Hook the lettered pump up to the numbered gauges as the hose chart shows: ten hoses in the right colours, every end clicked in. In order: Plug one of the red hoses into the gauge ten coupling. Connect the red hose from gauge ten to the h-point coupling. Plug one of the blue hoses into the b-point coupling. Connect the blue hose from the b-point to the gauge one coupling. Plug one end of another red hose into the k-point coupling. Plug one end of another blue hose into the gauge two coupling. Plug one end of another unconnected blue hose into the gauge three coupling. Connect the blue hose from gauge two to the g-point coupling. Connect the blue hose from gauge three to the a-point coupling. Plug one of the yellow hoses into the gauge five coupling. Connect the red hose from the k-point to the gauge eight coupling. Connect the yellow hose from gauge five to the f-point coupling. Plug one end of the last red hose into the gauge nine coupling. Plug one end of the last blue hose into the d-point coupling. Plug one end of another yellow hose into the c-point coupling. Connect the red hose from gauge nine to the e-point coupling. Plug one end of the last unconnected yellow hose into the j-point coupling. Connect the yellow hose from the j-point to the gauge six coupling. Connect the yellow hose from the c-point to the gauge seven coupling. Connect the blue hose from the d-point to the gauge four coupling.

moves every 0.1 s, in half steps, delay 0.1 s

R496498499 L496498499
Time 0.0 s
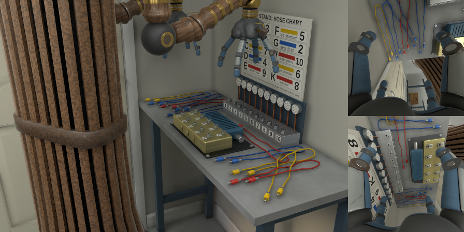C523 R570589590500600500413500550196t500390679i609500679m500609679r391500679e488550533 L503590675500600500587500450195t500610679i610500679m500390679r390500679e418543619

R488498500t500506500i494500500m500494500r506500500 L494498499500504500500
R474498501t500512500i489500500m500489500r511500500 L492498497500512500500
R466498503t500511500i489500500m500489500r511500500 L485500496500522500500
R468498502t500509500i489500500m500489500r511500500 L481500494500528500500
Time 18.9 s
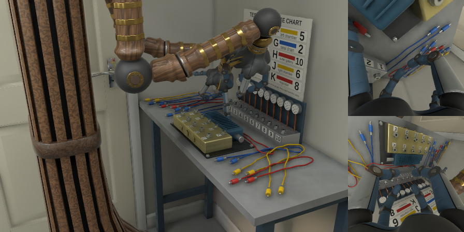C523 R559599556486585551524453585052t500464679i536500679m500536679r464500679e471570501 L540641648472585544416500446018t500519663i647500656m500481663r354500658e457566616

R513518492476490487500 Li508500489
R513518492476490487500 Li508500488
R513516492476490489500 Li508500488
R513516492476490489500 Li507500490
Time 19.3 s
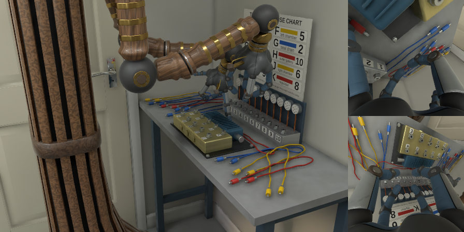C523 R563603554491594534513467594052t500464679i536500679m500536679r464500679e474570502 L540641648472585544416500446018t500519663i652500652m500481663r354500658e457566616

R513518492476490489500 Li503500495
R511520492476488489500 Li495500505
R511518492475488491500 Li492500508
R513518492475490491500 Li493500507
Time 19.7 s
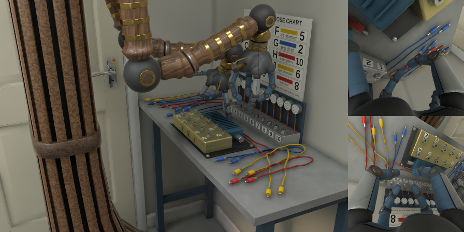C523 R566608551496599516503484599052t500464679i536500679m500536679r464500679e477570503 L540641648471585544416500446018t500519663i653500651m500481663r354500658e457566616

R513518492475490491500 Li496499504
R511520494475488493500 Li495499504
R513518494475488493500
R513518492477490491500 Li497500502
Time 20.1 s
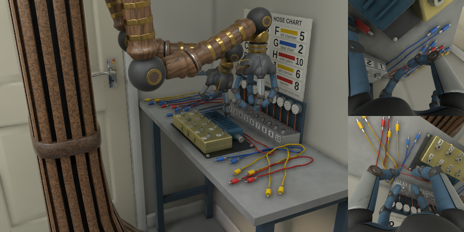C523 R570612549501600497494503600052t500464679i536500679m500536679r464500679e480570504 L540641648472585544416500446018t500519663i644500659m500481663r354500658e457566616

R511520492476490489500
R511520492476488489500 Li505501495
R511520492478488489500
R511522492478488487500 Li507501493
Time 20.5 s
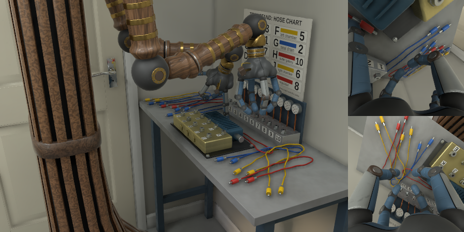C523 R574617547508597479486522596052t500464679i536500679m500536679r464500679e482570506 L540641648472585544416500446018t500519663i638500664m500481663r354500658e457566615

R511524492478490487500 Li507500493
R514528496478490489500 Li508500492
R514534500479488491500 Li508500491
R515544504481490490500
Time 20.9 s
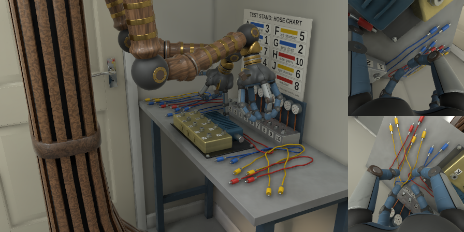C523 R577623545518591464480539590052t500464679i536500679m500536679r464500679e482570507 L540641648471585544416500446018t500519663i641500662m500481663r354500658e457566615

R513550508485492490500 Li506500495
R510552513491494493500
R506550517496498497500
R507546519 Li502500498
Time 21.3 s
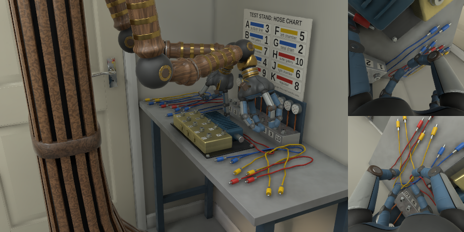C523 R581634546526585454477551583052t500464679i536500679m500536679r464500679e485569509 L540641648471585545416500446018t500519663i645500659m500481663r354500658e457566615

R504542518
R504534514
R501524510
R499514504
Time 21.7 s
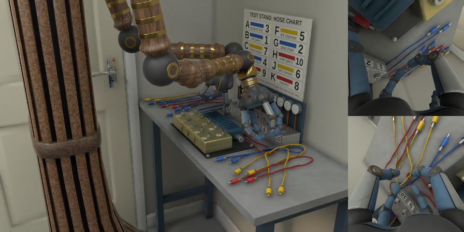C523 R583643550526584453478553582052t500464679i536500679m500536679r464500679e490568511 L540641648471585545416500446018t500519663i644500659m500481663r354500658e457566615

R498508502
hold
hold
hold
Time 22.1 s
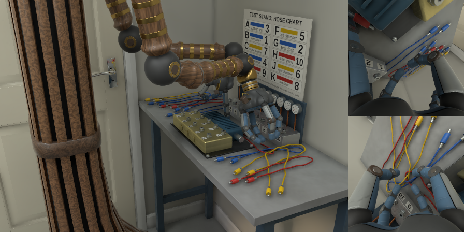C523 R583646551526585454478552582052t500464679i536500679m500536679r464500679e491568511 L540641648471585545416500446018t500519663i644500659m500481663r354500658e457566615

hold
hold
R499498496
hold
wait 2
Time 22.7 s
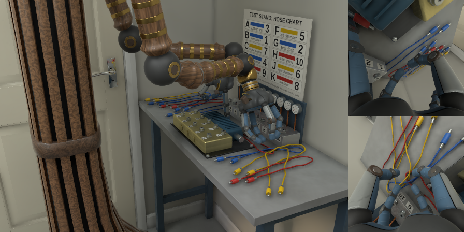C523 R583646550526585454478552583052t500464679i536500679m500536679r464500679e491568511 L540641648471585545416500446018t500519663i644500659m500481663r354500658e457566615

R497512496
R499526492
R499528492
R499522494
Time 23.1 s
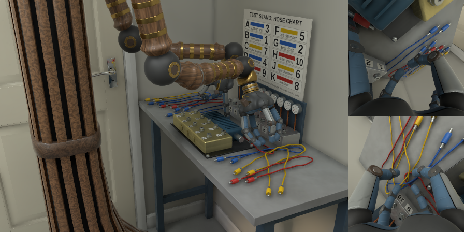C523 R583649549526585454478552582052t500464679i536500679m500536679r464500679e491568511 L540641648471585545416500446018t500519663i644500659m500481663r354500658e457566615

R499518496
R498514498
hold
R498500500
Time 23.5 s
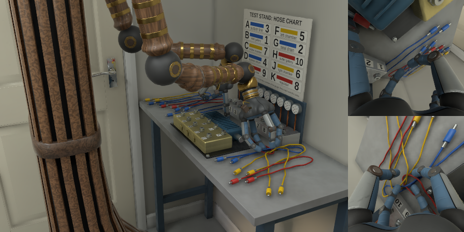C523 R583653549526585453478552582052t500464679i536500679m500535679r464500679e491568511 L540641648471585545416500446018t500519663i644500659m500481663r354500658e457566615

hold
hold
L489498512
Rm500502500 L481498523
L475498526
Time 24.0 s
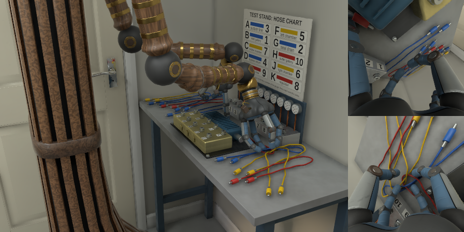C523 R583654549526585454478552583051t500464679i536500679m500535679r464500679e491568511 L540641649471585545416500446018t500519663i644500659m500481663r354500658e456566616

Rm500503501 L475498526
L477498525
L477500525
L477500525
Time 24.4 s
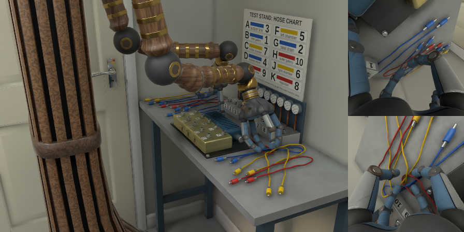C523 R583653549526585454478552583052t500464679i536500679m500535678r464500679e491568511 L535641655471585544416500446018t500519663i644500659m500481663r354500658e452567616

Rm500503501 L479498525
L479498525
L481498525
L483498524
